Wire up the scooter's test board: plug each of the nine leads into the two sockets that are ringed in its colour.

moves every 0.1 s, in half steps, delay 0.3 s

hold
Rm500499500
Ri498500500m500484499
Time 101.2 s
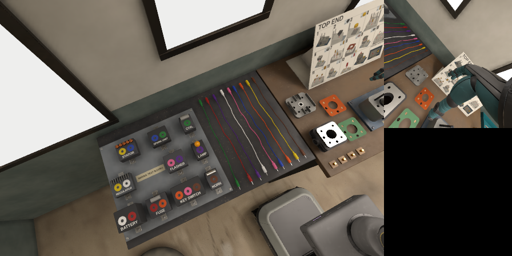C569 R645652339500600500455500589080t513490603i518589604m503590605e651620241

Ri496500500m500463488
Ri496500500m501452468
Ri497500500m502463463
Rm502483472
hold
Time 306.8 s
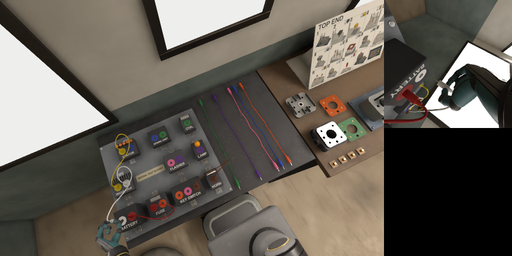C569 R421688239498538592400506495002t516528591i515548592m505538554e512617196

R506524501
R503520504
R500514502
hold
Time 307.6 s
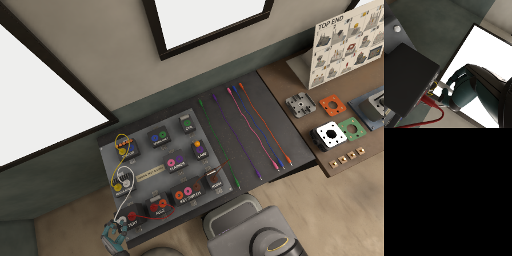C569 R424694239514533593401500514002t516528591i515548592m505538554e506627192

Ri501495497
Rt500506498i501494497
Rt501507497m500500499
Rt501506497
Rt501504498i501495497
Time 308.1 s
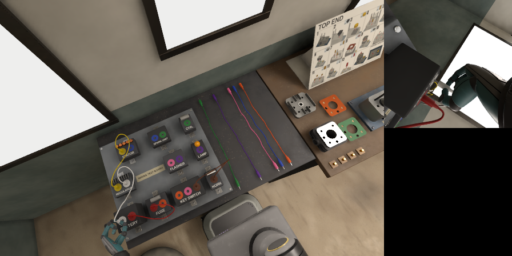C569 R424694239513533593401500514002t515528591i515548592m505538554e506627192

Ri501495498
Rm500500501
R504500501t501507497i501493496
R508502500t501512494i502489493
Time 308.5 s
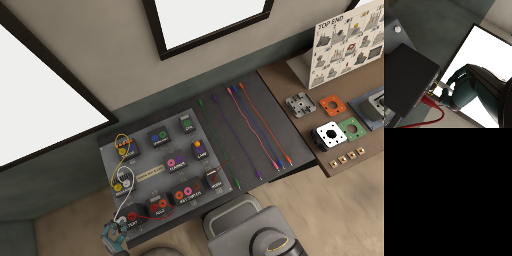C569 R424694239513533593401500514002t515528590i515548592m506538553e506627192

R508506500t502513494i503488492
R507512503t502515492i503485490m500500499
R507516503t502517491i503483488
R505518503t503519488i505481486
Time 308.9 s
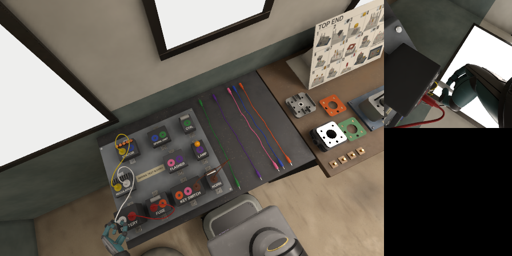C569 R425694239513533593401500514001t515529590i517548592m506538554e506626191

R502522502t503521487i505479484
R502522502t504523485i506478482
R504526501t504523484i506477480
R504528501
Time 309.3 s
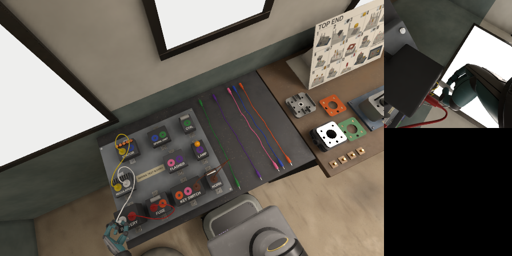C569 R425695239513533593401500514000t515530590i515548592m506538553e506627191

R504528501t504523483
hold
hold
hold
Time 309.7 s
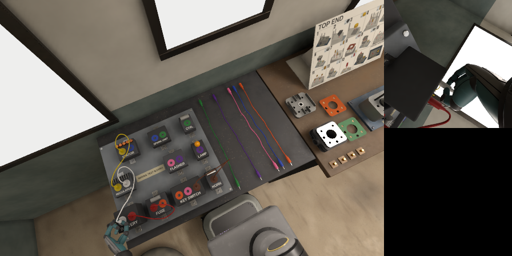C569 R425698239513533593401499514000t513531590i515548592m506538553e505628191

hold
R500506502t505517488i505480486
R494496501t502506497i502492497
Rt500499500i500500501
R496496503t500499500i500501500
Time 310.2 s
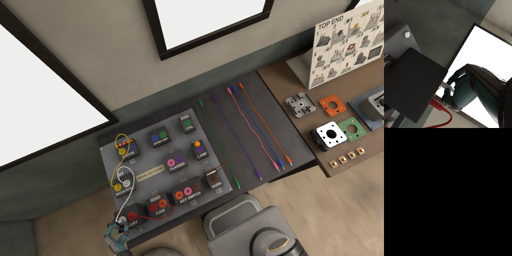C569 R425698239513533593401499514000t512532589i515549592m506538553e505629191

R498494500500500500500t500499499i499502499
R497490496t500499499i499503499
R497480486496500501500t500496500i499506499m500500501
R495468476492500502500t501496500m500499505
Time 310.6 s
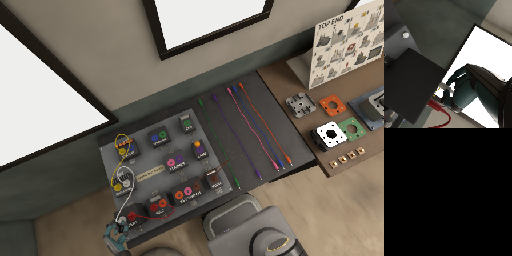C569 R424698238513534593401500514003t512528590i515549593m506538553e505629191

R496450470484502501500t502497501m500498506
R498438472478504500500i500501500m500499506
R502436487474510493500m500500505
R508442509476514482500t501501500
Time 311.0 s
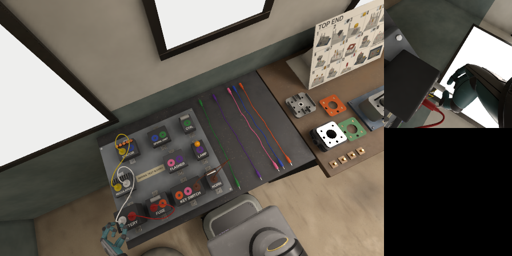C569 R423694236513536592401500514009t512524590i515555591m506537556e506627191

R524462540477522468500
R545478564479526457500
R572492586476528452500m500500501
R592500596470526451500
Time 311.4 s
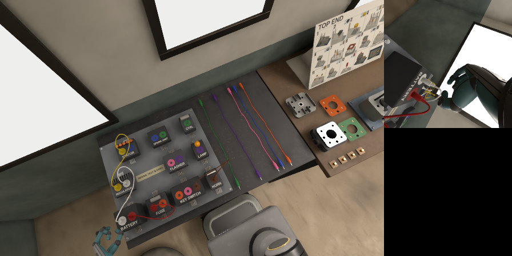C569 R424685234520547586402507519009t514524591i515555591m506536561e509621195

R612502600462524454500
R623500598457520460500
R631498596454516464500
R636498591451514471500
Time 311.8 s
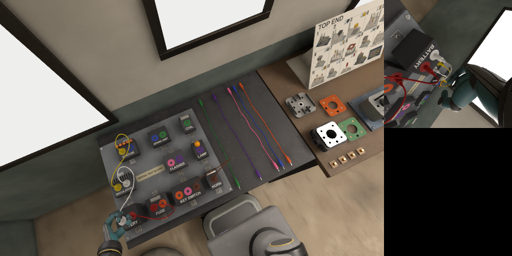C569 R436684247545549575411535530009t514524590i515555591m506536562e509617204

R640498589450512475500
R643498584451510479500
R645498581450508483500
R646498579449506488500
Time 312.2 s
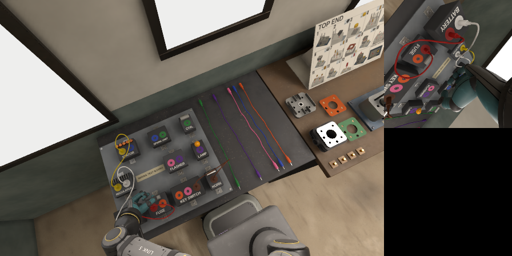C569 R457684261561555556423559526009t514524590i515555591m506536562e517609216

R648498577449506492500
R649498574448504494500
R651498572449504498500
R650498570449502502500
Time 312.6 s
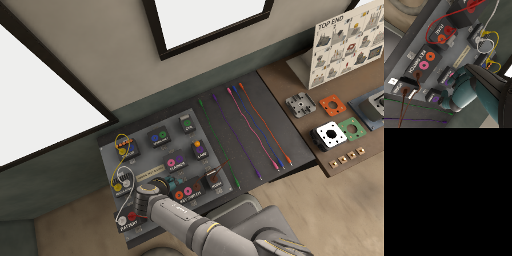C569 R481684274569562537430571510009t514524590i515555591m506536562e528603224

R652498568451500508500
R653500563451500510500
R655504561454498513500
R656508559454498517500e509516557
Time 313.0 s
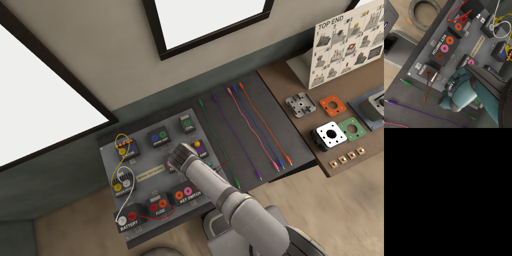C569 R505684285570569517431572491009t514524590i515555591m506536562e537601229

R658514556457498521500
R657518552458498525500
R656528549463498528500
R656538545465496529500
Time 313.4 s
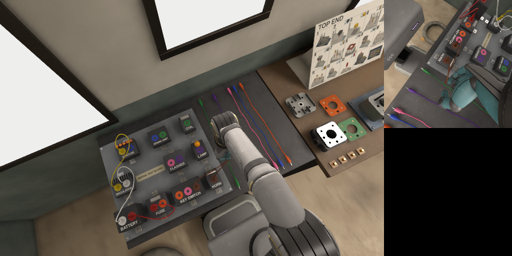C569 R530685294565576497426562473009t514524590i515555591m506536562e541602236

R652552537468496533500
R649564532471496536500
R641580521476496542500
R631592513482498542500
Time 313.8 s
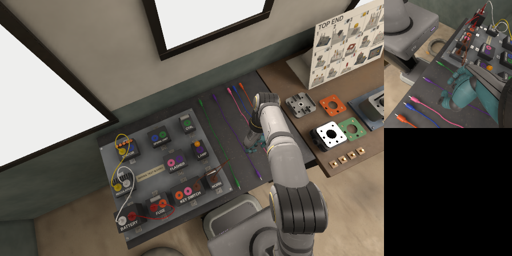C569 R554690301552583481418543461009t514524590i515555591m506536562e544608250

R613598504488498541500
R593594498491498538500
R566576495496498529500
R544556493498500521500
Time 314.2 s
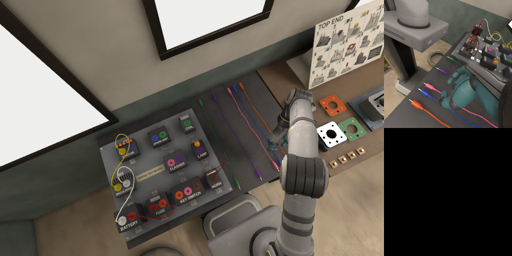C569 R576703304533589469412517455009t514524590i515555591m506536562e555621267

R524532495500500512500
hold
hold
hold
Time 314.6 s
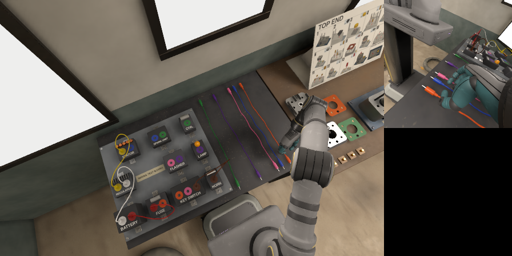C569 R586715304518592466411501455009t514524590i515555591m506536562e567634274

R500500500
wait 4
R498500500
hold
hold
R504508491500502500500
R509518484500504500500
R516532476500506500500
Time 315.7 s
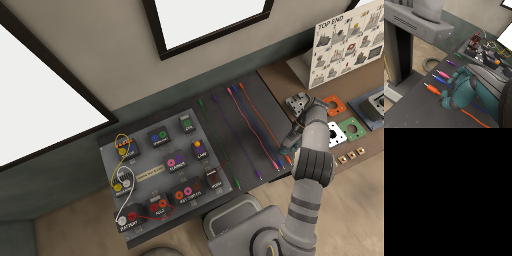C569 R587717304517593467411500455009t514524590i515555591m506536562e569636274

R519542472500506500500e505512503
R514544477
R509540486
R503530495
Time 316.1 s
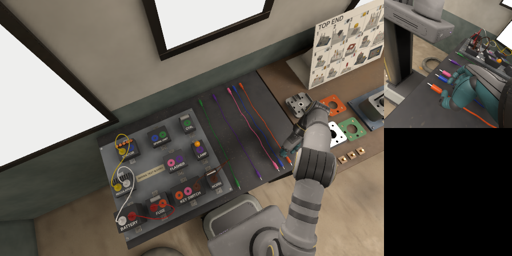C569 R589720301516593466410500456009t514524590i515555591m506536562e569636274

R502520500
hold
hold
hold
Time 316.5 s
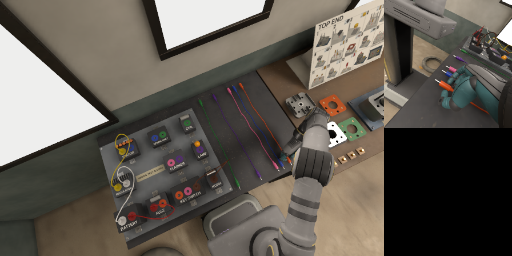C569 R590726299516593466409500458009t514524590i515555591m506536562e570639275

Rt500502500i500498500
Rt500504500i500495500
hold
Ri501496501
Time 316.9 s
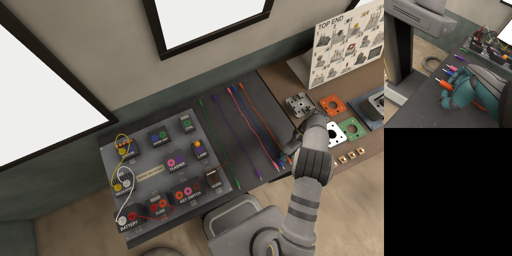C569 R590727299516593466409500458009t515525590i515555591m506536562e570639275

Ri501496501
Ri501495500
Rt500499500i500499499
Rt500503498i500497497m500500498
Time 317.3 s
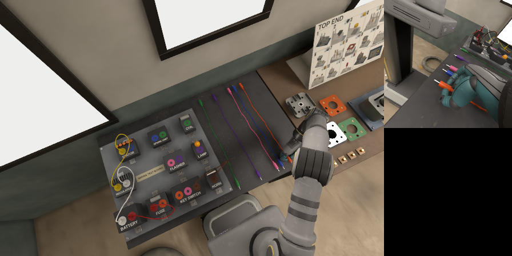C569 R590727299516593466409500458003t515528590i515550591m506536562e570639275

Rt501506497i501494496m500500497
hold
Rt500507497i501493497m500500497
R498494500t500505499i500496499m500500497
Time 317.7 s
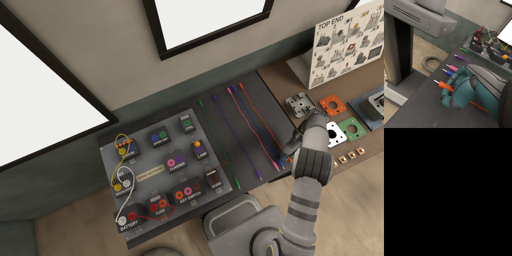C569 R590727299516593466409500458002t515528589i515549591m506537562e570639275

R498488500500502500500t500502500i500498500
R498470500502502500500m500500497
R500450498504502501500
R500416498513506504500m500500498
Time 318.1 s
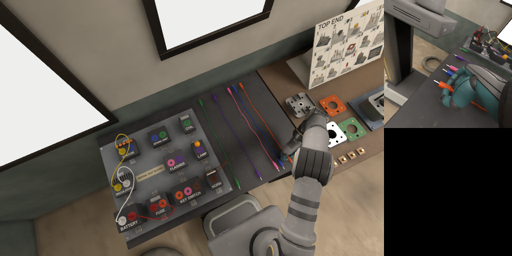C569 R590727299516593466409500458001t515528589i515548591m506537558e570639275

R499384496522508506500t501504499i501496499m500501498
R497352495532512508500
R495330493541516510500
R494316491545518511500t500505498i500495498
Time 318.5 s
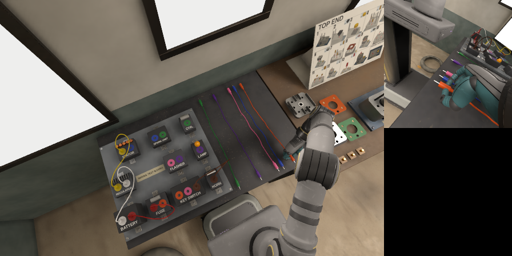C569 R590718299514594470408501460002t515528590i515548591m506537555e570634273

R494310491547518513500t501506497i501494497m500500499
R494308491549518513500t501507497
R494310491549518513500t501508497i502493496
R494322491545518513500t501508496
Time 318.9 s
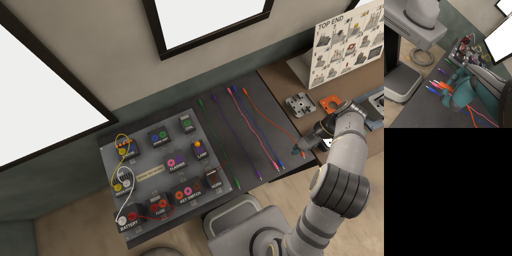C569 R589691298507599491405504468002t515528590i515548592m506538554e568614259

R495342493541516512500t501508496i501492495
R497378495531512510500
R498416498522508506500
R498454498
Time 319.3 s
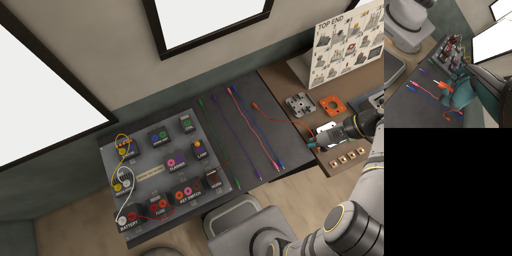C569 R588661298501598517402505479001t515529590i517548592m506538553e566602239

R498478500
R500492502502500502500t501507497i501493496
R500498502t500504498i500496498m500500499
Rt500503499
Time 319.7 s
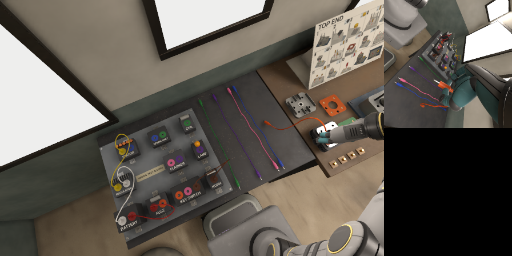C569 R588647297499596529401504484001t515529590i516548592m506538553e564599231

Rm500500501
Ri501497498
Rt501504498
R498500502
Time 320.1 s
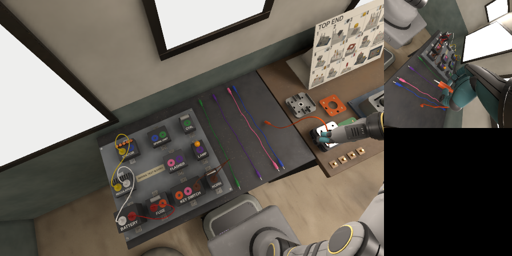C569 R588647298498595530401503484002t515528590i515548592m506538552e564599231

hold
hold
hold
R493500516502500502500
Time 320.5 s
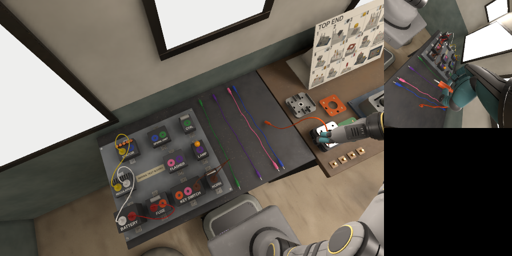C569 R588647298498595530401503484002t515528590i516548591m506538554e564599231

R484498534507502503500
R468494567513502504500
R456490594520502506500
R445478615526504509500
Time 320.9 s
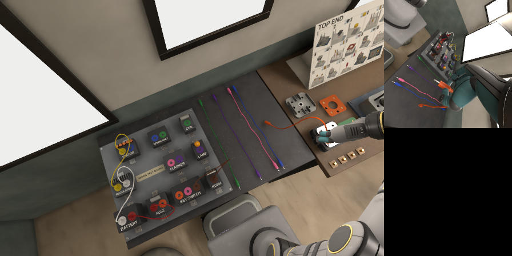C569 R587647299498595530401503484002t515528590i516548591m506538554e564599231

R441464622531504510500t500505498i500495498
R444442609531504510500t501506498m500500499
R447422592528502509500t501507497i501494497
R447396563522500508500i501493497
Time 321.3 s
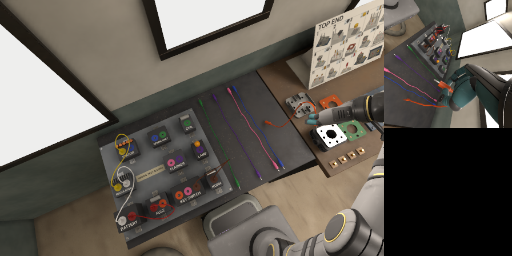C569 R580645314495591540401501486002t515528590i516548591m506538554e564601236

R442376538515496505500t501508497i502492496
R433358511509494502500t501508496
R423348493504494501500
R408350479502494502500
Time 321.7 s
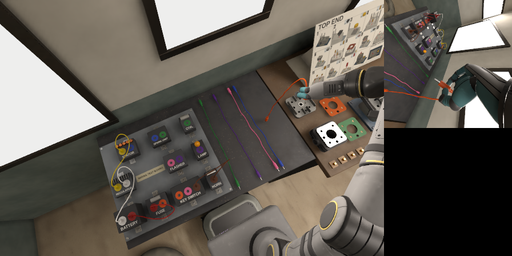C569 R571631328491585553401498487001t516529590i515548592m506538553e564603241

R394364470502494502500
R374388460502492502500
R354414451502492502500
R330446444500492502500
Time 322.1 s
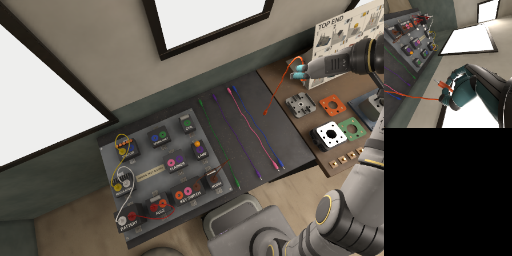C569 R559608327489583554401498483001t516529590i517548592m506538553e564604245

R312470435500492502500
R295488424500492500500t501507497i500493496
R286496416502492500500
R280500407502492500500t501508496i500492495
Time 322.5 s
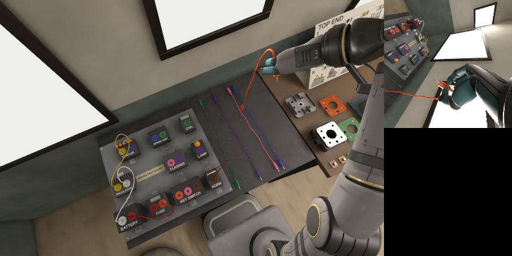C569 R535594320487583555402498479001t516529590i517548592m506538553e558602242

R279500403502492502500
R283500402500492502500
R291502403500492502500
R306508406500492502500
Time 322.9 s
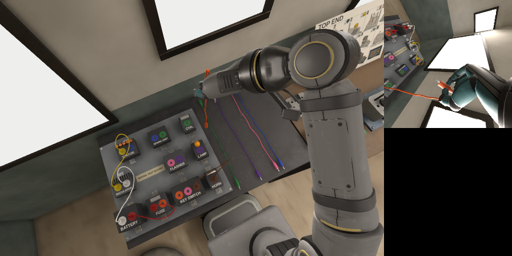C569 R500594306485583554403498475001t516529590i515548592m506538553e552598230

R323518411500492502500
R345542419500492502500
R365572427500492502500
R386606437502492502500
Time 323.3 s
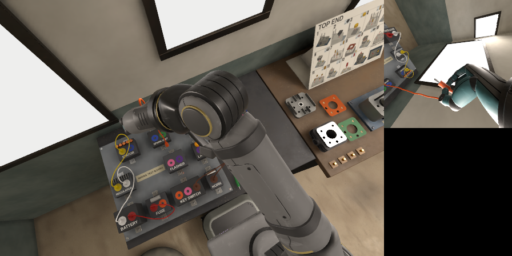C569 R467594290483582554404498472001t516529590i515547591m506538553e545599229

R406632447502492502500
R431644461502496500500
R457644476504502497500
R489630494508516490500
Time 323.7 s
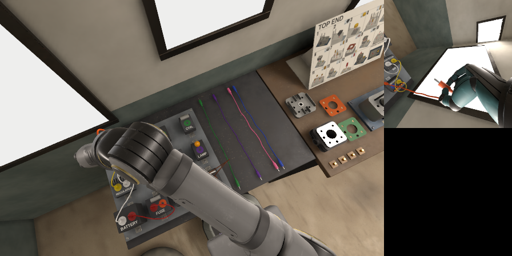C569 R445606279480582554405498468001t516529590i515547591m506538553e539600229

R516616511513528483500
R542606526518544478500
R559604539521554473500
R566606544523560471500
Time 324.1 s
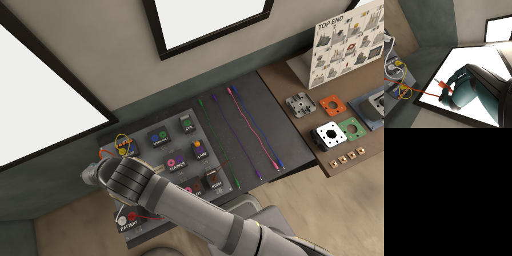C569 R438629275484581556404502471001t516529590i515547591m506538553e540599226

R568610546523562471500
R570618533524564469500e458512496
R573624516526566468500
R571628490528568466500
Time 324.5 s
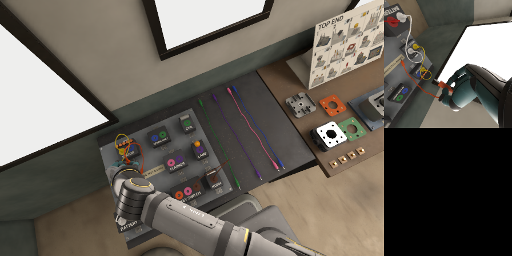C569 R448646281514575565402518500001t516529590i515547591m506538553e540599223

R571626466530570466500
R563624449530570467500
R557620440530570467500
R549614439528568468500
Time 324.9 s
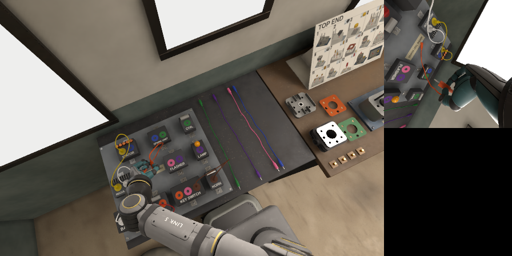C569 R460666282550560563413532538001t516529590i515547591m506538553e532601223

R546606442526566468500
R541594449523560471500
R537580458520552476500t500507497i501493496
R528558468515538481500t501508497i502492496
